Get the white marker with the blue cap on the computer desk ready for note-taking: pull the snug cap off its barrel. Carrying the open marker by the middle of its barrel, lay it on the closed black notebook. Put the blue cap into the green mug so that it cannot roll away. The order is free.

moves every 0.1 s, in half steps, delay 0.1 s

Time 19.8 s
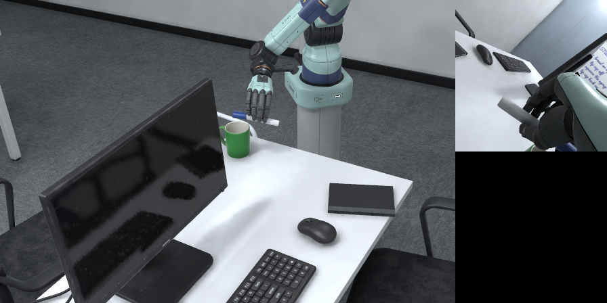C533 R508735656486585449500448414012t514533625i521560626m504559625r488558622l472556609e578637704

R492496505492500460500
R488498507489500455500
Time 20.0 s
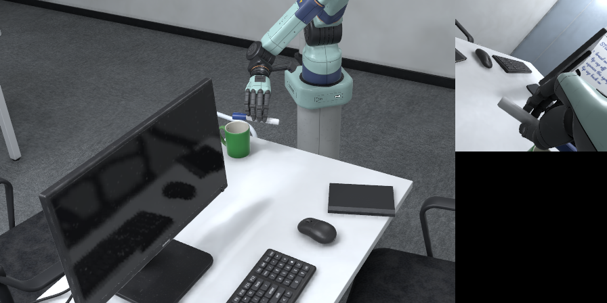C533 R508735656495585447494447416012t515533624i521560626m505559625r488558622l472556609e574637704

R485496507490500454500e435510486
R483498506489498452500e436516483
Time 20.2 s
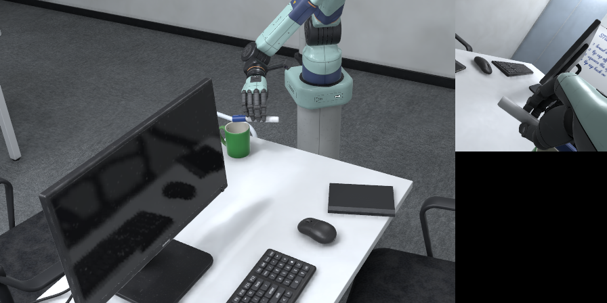C533 R508735657503583445489446417012t515533624i521560626m505559625r488558622l472556609e571637703

R482496504489498452500
R480496505489500452500
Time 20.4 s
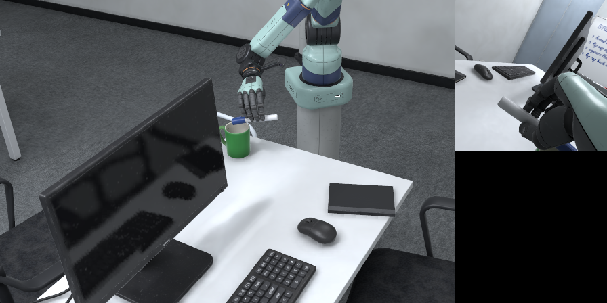C533 R507734657514581443482445418012t515533624i521560626m505559625r488558622l472556609e566638702

R480496505489500452500
R480496505489500452500
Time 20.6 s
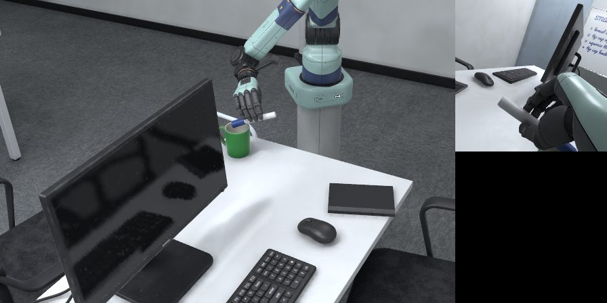C533 R506734658525576440474446420012t515533624i521560626m505559625r488558622l472556609e560640701

R480498505489500452500
R479500504490500454500
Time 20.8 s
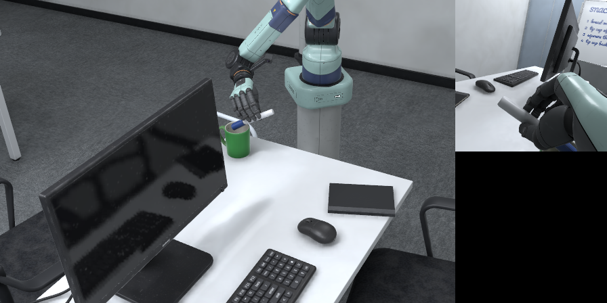C533 R504733658535570438467447422012t515533624i521560626m505559625r488558622l472556609e554641701

R477500505490500454500
R474502504490500454500e438532491
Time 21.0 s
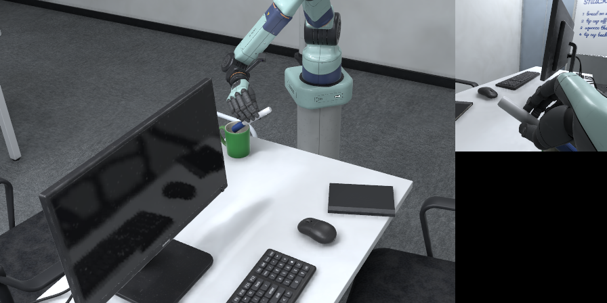C533 R503733658546561436458451424012t515533624i521560626m505559625r488558622l472556609e546644700

R475504506490500454500
R477506505491500459500
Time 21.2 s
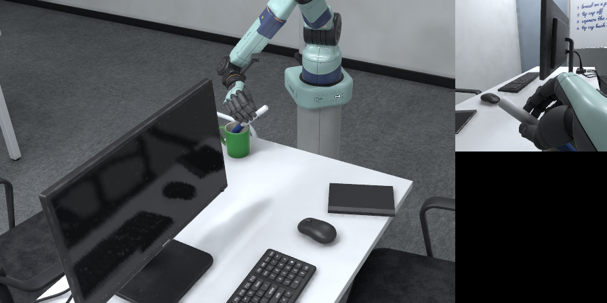C533 R501733658552555434454453425012t515533624i521560626m505559625r488558622l472556609e543645700

R483502503493500466500
R498488501497500483500
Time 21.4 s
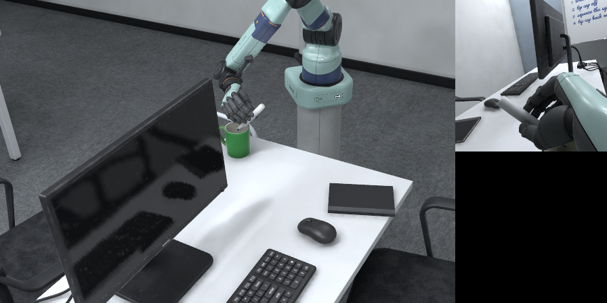C533 R500733659558546433448458426012t515533624i521560626m505559625r488558622l472556609e539648699

R512470497501500502500
R525458494504500521500
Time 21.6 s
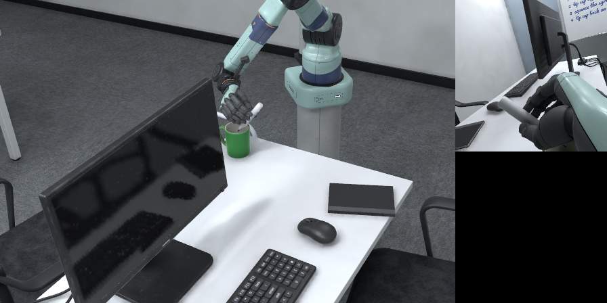C533 R500731659560543433446459426012t515533624i521560626m505559625r488558622l472556609e537648700

R529454494507500534500
R530462495509500541500
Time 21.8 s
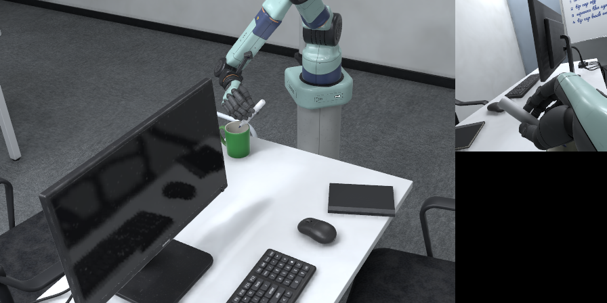C533 R502728658556549433450456425012t515533624i521560626m505559625r488558622l472556609e543643702

R527472495509500544500e578456523
R523484495508500540500
